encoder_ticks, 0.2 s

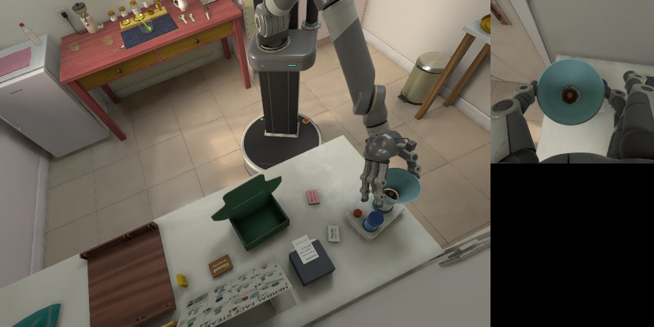R joints -31 40 7 99 28 -3 59, 668 457 207, 54 44 -72, 63 -78 0, 106, tips 0 -69 176, 30 98 176, 0 61 178, -30 98 176. Torso joints 775. Base. Camera 1082 171 951, -50 -23 -84, -19 97 -15
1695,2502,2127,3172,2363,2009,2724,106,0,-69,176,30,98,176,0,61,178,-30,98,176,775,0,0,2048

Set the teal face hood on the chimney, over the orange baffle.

1703,2508,2136,3174,2362,2000,2725,91,0,-56,177,30,98,176,0,41,178,-30,98,176,775,0,0,2048
